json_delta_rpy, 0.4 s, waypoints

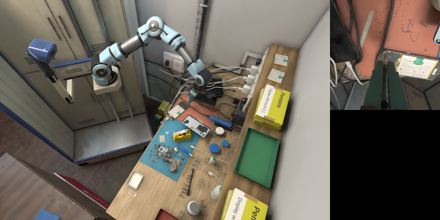R 643 -419 72, -13 19 -97, -84 -55 1, 7. Camera 317 -1052 970, 14 56 -82, 96 -28 -3

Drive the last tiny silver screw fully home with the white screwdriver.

{"arm": {"position": {"x": 0.0, "y": 0.1, "z": -4.0}, "rotation": {"roll": -0.4, "pitch": -0.2, "yaw": -3.0}, "grip": 0.00}}
